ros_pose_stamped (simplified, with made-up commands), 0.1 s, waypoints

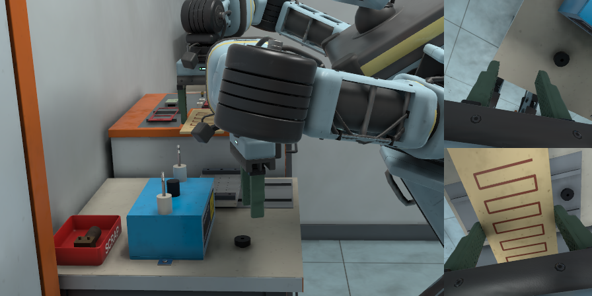R 454 -150 985, 0 0 -100, 100 0 0, 85. L 346 164 915, 0 -1 -100, 30 -96 1, 47. Base. Camera 291 1144 1290, 10 -96 -27, -100 -9 -4
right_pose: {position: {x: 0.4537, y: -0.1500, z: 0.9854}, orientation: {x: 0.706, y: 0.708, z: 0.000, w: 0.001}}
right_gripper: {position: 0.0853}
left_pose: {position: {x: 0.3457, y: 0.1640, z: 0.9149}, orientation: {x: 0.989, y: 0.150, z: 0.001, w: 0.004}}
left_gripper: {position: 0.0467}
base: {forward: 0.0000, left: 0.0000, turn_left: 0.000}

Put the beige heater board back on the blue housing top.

right_pose: {position: {x: 0.4654, y: -0.1031, z: 0.9856}, orientation: {x: 0.706, y: 0.708, z: 0.003, w: -0.001}}
right_gripper: {position: 0.0753}
left_pose: {position: {x: 0.3457, y: 0.1643, z: 0.9146}, orientation: {x: 0.989, y: 0.150, z: 0.001, w: 0.005}}
base: {forward: -0.0006, left: 0.0002, turn_left: 0.000}
